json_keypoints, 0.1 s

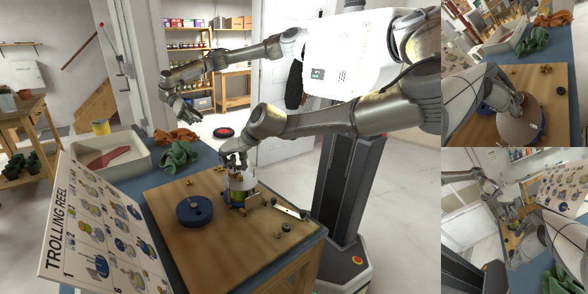R 537 -292 212, -71 41 -57, 50 87 0, 21, tips 15 24 122, 17 77 124, 7 47 80, -11 43 71. L 546 11 116, -11 -10 -99, -71 71 1, 4, tips 17 -36 122, 19 -65 124, 7 -48 68, -11 -47 60. Base. Camera 852 558 498, -39 -82 -43, -89 44 -4
{"right": {"points": [622.3, -341.2, 280.6, 526.9, -310.0, 211.7, 547.5, -274.1, 211.8], "thumb": [15.4, 24.5, 122.0], "index": [16.9, 77.1, 123.8], "middle": [6.7, 47.1, 79.9], "ring": [-10.9, 43.3, 71.3]}, "left": {"points": [558.9, 23.3, 234.9, 537.2, 19.9, 116.4, 554.2, 2.7, 116.2], "thumb": [17.3, -36.1, 121.7], "index": [18.5, -64.6, 123.7], "middle": [6.9, -48.4, 67.8], "ring": [-10.8, -47.1, 60.3]}, "base": [0.0, 0.0, 0.000]}

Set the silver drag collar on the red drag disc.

{"right": {"points": [622.5, -341.0, 280.6, 527.0, -309.8, 211.7, 547.7, -273.9, 211.7], "thumb": [15.9, 24.3, 122.1], "index": [17.0, 77.4, 123.8], "middle": [6.7, 47.1, 80.0], "ring": [-10.9, 43.9, 71.2]}, "left": {"points": [558.9, 23.4, 235.3, 536.9, 20.3, 116.7, 554.6, 2.5, 116.5], "thumb": [17.3, -35.1, 121.7], "index": [18.7, -64.7, 123.3], "middle": [6.9, -48.2, 67.7], "ring": [-10.8, -47.2, 60.3]}}
